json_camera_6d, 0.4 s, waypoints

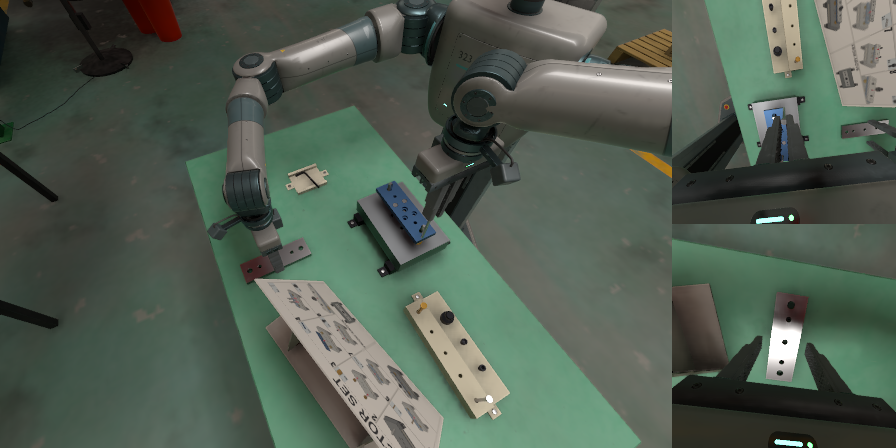R -163 78 772, 1 54 84, -46 -75 48, 78. L 190 -25 582, 1 54 84, -89 39 -23, 10. Base. Camera 741, -1 -54 -84
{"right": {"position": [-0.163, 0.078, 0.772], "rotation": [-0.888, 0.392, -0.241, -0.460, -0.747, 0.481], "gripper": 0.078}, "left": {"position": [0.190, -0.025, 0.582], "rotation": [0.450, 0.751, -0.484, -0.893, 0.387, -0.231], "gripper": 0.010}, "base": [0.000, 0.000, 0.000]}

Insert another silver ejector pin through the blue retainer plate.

{"right": {"position": [-0.164, 0.077, 0.772], "rotation": [-0.888, 0.391, -0.241, -0.460, -0.747, 0.481], "gripper": 0.078}, "left": {"position": [0.170, -0.080, 0.643], "rotation": [0.448, 0.755, -0.479, -0.894, 0.387, -0.227], "gripper": 0.000}, "base": [0.000, 0.000, 0.000]}
